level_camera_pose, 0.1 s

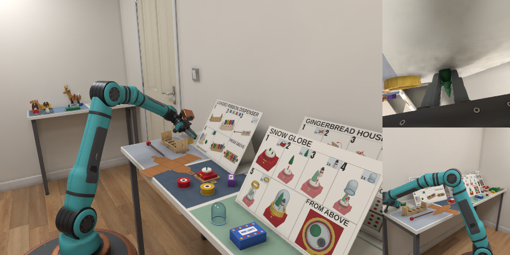R -4 528 1717, 69 60 -41, 51 0 86, 20. Camera 1366, -1 26 96, 100 4 0
R499632679569560459551500586020

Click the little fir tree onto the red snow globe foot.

R499630679569560459551500586000
